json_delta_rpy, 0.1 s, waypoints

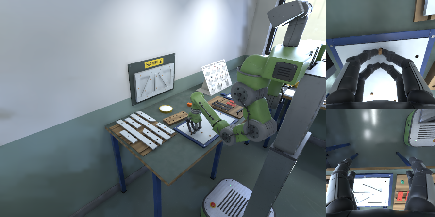R 150 -602 129, 0 0 -100, 0 100 0, 126, tips 18 -74 147, 18 74 147, -18 74 147, -18 -74 147. L 395 131 42, 0 0 -100, 99 -11 0, 6, tips 18 9 147, 18 -13 147, -18 -7 146, -18 7 146. Base. Camera -185 959 809, 63 -59 -51, -68 -73 0

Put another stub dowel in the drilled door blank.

{"right": {"position": {"x": -0.4, "y": 0.6, "z": 0.2}, "rotation": {"roll": -0.1, "pitch": -0.1, "yaw": 0.0}, "index": {"index_x": 0.0, "index_y": -0.1, "index_z": 0.0}}, "left": {"position": {"x": 2.0, "y": -0.8, "z": -1.3}, "rotation": {"roll": -0.3, "pitch": -0.2, "yaw": -0.1}, "grip": 0.00, "thumb": {"thumb_x": 0.0, "thumb_y": -5.1, "thumb_z": -2.3}, "index": {"index_x": 0.0, "index_y": 8.1, "index_z": -3.2}, "middle": {"middle_x": 0.0, "middle_y": 4.0, "middle_z": -1.9}, "ring": {"ring_x": 0.0, "ring_y": -4.0, "ring_z": -1.9}}, "base": {"forward": 0.2, "left": 0.2, "turn_left": 0.0}}
